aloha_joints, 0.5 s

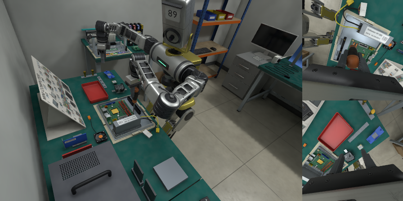R joints 97 77 -76 120 -78 107 74, 341 -330 220, 0 0 -100, -50 -87 0, 52. L joints 95 24 -79 123 101 -99 -161, 299 43 190, 0 0 -100, 99 17 0, 29. Torso joints 370. Base. Camera 677 675 777, -47 -60 -64, -84 52 13
[1.660, 0.423, -1.376, 2.144, 1.763, -1.721, -2.803, 0.26, 1.688, 1.351, -1.318, 2.094, -1.359, 1.875, 1.299, 0.47, 0.370, 0.000, 0.000, 0.000]

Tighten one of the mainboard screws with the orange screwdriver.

[1.702, 0.433, -1.401, 2.141, 1.794, -1.689, -2.160, 0.17, 1.688, 1.351, -1.319, 2.094, -1.360, 1.874, 1.299, 0.47, 0.370, 0.000, 0.000, 0.000]
